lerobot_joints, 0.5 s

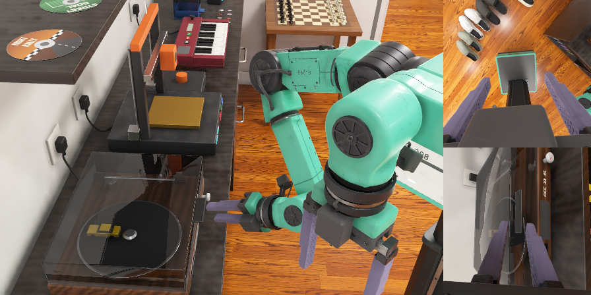R joints -11 76 -66 124 -12 -105 55, 232 -436 142, 22 -85 -48, -31 41 -86, 26. L joints 116 18 -89 104 116 -93 87, 389 -33 429, 0 0 -100, 0 -100 0, 80. Torso joints 843. Camera 738 153 907, -53 -60 -60, -75 66 0
{"right_j1.pos": -11.4, "right_j2.pos": 75.9, "right_j3.pos": -66.4, "right_j4.pos": 124.3, "right_j5.pos": -12.3, "right_j6.pos": -105.1, "right_j7.pos": 55.4, "right_grip.pos": 32, "left_j1.pos": 115.9, "left_j2.pos": 17.9, "left_j3.pos": -88.8, "left_j4.pos": 104.4, "left_j5.pos": 116.1, "left_j6.pos": -92.6, "left_j7.pos": 87.5, "left_grip.pos": 100, "t1.pos": 842.8}

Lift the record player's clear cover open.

{"right_j1.pos": -13.4, "right_j2.pos": 73.8, "right_j3.pos": -69.8, "right_j4.pos": 116.5, "right_j5.pos": -19.9, "right_j6.pos": -105.0, "right_j7.pos": 58.2, "right_grip.pos": 32, "left_j1.pos": 115.9, "left_j2.pos": 18.0, "left_j3.pos": -88.8, "left_j4.pos": 104.4, "left_j5.pos": 116.0, "left_j6.pos": -92.6, "left_j7.pos": 87.5, "left_grip.pos": 100, "t1.pos": 842.9}
